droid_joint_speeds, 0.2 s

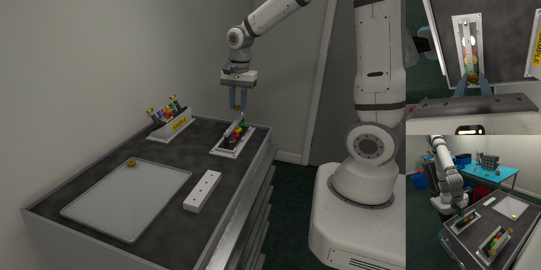R joints 18 8 117 0 55 -107, 454 -130 114, 0 1 -100, 100 -3 0, 25. Torso joints 517. Base. Camera 207 726 457, 36 -81 -46, -92 -40 -2

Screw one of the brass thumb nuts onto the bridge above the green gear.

[0.31, 0.06, 0.00, 0.00, -0.07, -0.31, 1.00, 0.000, 0.000, 0.000, 0.00]
